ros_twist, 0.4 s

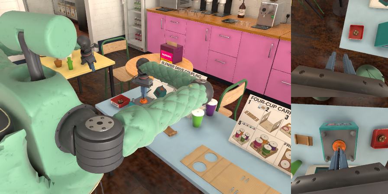R 783 213 177, 0 0 -100, -12 99 0, 4. L 654 556 312, 28 14 -95, -17 -97 -20, 24. Base. Camera -211 -656 946, 65 56 -51, 65 -76 -1

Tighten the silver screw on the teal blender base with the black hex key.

right_twist: {linear: {x: -0.004, y: -0.010, z: 0.000}, angular: {x: 0.00, y: 0.00, z: -2.03}}
right_gripper: {position: 0.000}
left_twist: {linear: {x: 0.000, y: 0.000, z: 0.000}, angular: {x: 0.00, y: 0.00, z: 0.00}}
left_gripper: {position: 0.024}
cmd_vel: {linear: {x: 0.000, y: 0.000}, angular: {z: 0.000}}
